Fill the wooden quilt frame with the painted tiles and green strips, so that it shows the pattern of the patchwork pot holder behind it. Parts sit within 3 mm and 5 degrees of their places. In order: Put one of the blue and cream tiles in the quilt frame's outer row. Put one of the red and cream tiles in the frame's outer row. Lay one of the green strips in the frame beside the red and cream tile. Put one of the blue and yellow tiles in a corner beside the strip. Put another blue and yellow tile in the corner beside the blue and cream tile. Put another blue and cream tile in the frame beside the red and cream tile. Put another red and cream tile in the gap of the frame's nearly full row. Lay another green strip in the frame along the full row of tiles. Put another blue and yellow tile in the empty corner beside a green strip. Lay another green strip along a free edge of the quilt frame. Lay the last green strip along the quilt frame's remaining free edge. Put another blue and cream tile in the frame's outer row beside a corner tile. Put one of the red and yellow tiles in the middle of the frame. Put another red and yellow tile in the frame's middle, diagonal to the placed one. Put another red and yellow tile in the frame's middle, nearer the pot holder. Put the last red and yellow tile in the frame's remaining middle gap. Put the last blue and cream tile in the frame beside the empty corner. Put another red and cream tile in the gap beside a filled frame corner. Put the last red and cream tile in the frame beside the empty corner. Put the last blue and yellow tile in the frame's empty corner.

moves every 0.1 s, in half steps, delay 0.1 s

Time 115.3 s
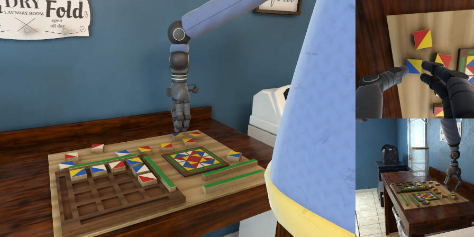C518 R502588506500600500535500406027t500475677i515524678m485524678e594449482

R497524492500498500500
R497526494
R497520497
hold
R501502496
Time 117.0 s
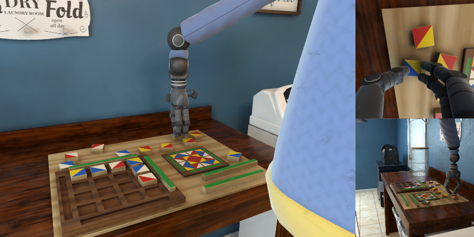C518 R501594506500600500536500407020t500478677i515521678m485519679e593452482

hold
hold
R503492497
R503480497
R500462497
R500448492
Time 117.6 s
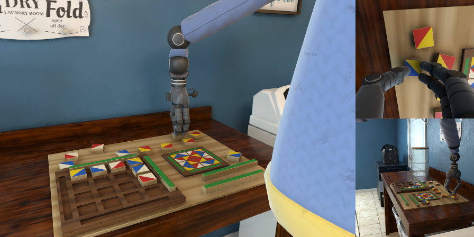C518 R502593506500600500535500406019t500478677i515520678m485520679e593451482

R496448478
R495458458e499480499
R491476435501498499500e496486499
R488488416500496500500e493496499
R488498400499496499500e490502499
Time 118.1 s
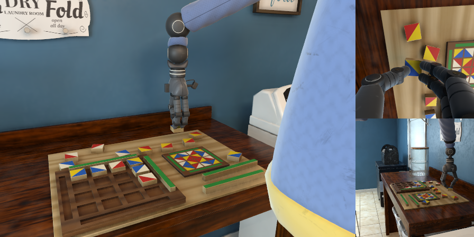C518 R500583496500600501536501407019t500478677i515520678m485520679e596445482

R488498394499496499500
R488498392
R486496390500496500500
R486498390
R486498390499496499500e467504497
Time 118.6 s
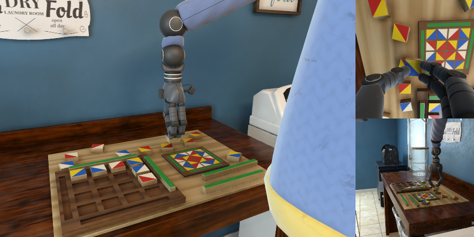C518 R497583472500600501539501408019t500478677i515520678m485520679e592445482

R486498390497496500500e462502495
R486498390
R488498392500496500500
R485496392500496500500
R485498389499496499500
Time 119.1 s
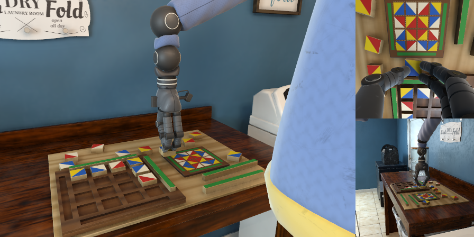C518 R494583444500600501542501409019t500478677i515520678m485520679e582446480

R486498390499496499500e440510486
R488498392e437508483
R486498393499496501500e437510480
R488500397
R490502407
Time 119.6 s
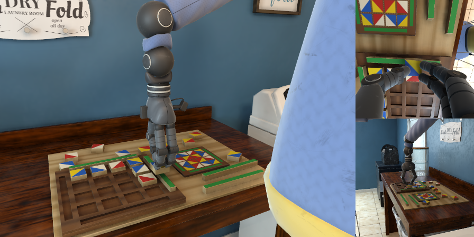C518 R489583414499600500545500411019t500478677i515520678m485520679e564449476

R491510430500498500500
R493518451499498499500
R497520473
R498514490
R500506497
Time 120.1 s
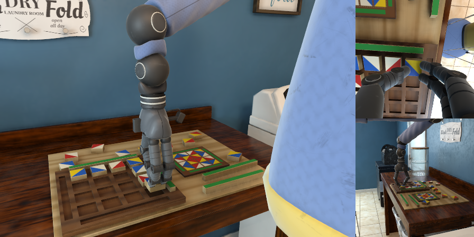C518 R488586400500600500546500411019t500478677i515520678m485520679e553453472

hold
hold
hold
R498502496
R500508494
R500510494
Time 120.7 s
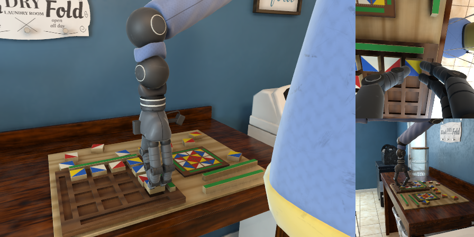C518 R487588400500600499546500411019t500478677i515520678m485520679e552455472

R500510497
R500508497
R500508497
hold
hold
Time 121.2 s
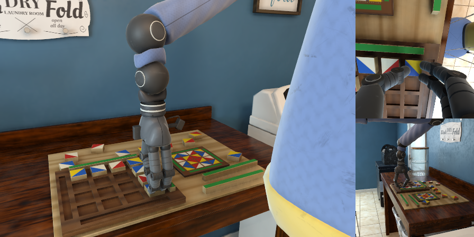C518 R487591400500600499546500411019t500478677i515520678m485520679e552457472

R500498497
R500496497t500506498i500498499m500495498
Rt500500499i500502500m500501499
R500494497t500496500i500505500m500505499
R500490497t500495500m500505500
R501484499
R513480504
